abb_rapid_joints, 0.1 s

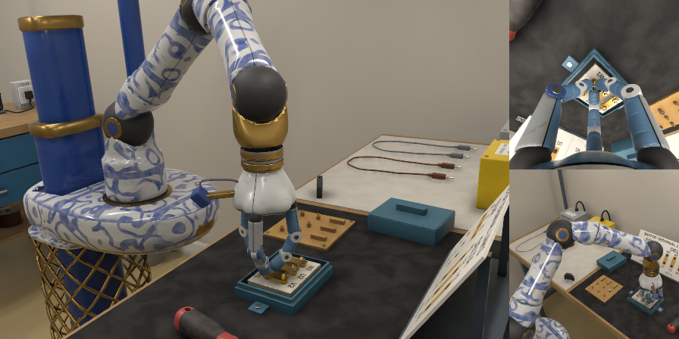R joints -9 42 -44 88 31 63 -147, 540 -183 49, 0 -1 -100, -25 97 -1, 6, tips 0 -11 146, 10 6 146, -10 6 146. Torso joints 425. Base. Camera 900 -715 402, -55 78 -31, 83 56 -5
MoveAbsJ [-8.5,41.6,-44.4,88.0,31.1,63.0,-147.4], vmax, fine, tool0;
g_MoveTo 6.5;
Set_thumb [0.0,-11.0,145.9];
Set_index [10.0,5.5,145.9];
Set_middle [-9.8,5.6,146.0];
Set_torso [424.9];
Set_base [0.0,0.0,0.0];

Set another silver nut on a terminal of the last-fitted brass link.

MoveAbsJ [-8.4,41.8,-44.2,88.1,31.3,62.6,-147.4], vmax, fine, tool0;
g_MoveTo 0.0;
Set_thumb [0.0,-7.3,144.3];
Set_index [5.9,3.4,144.7];
Set_middle [-5.2,3.1,143.4];
Set_base [0.0,-0.1,0.0];
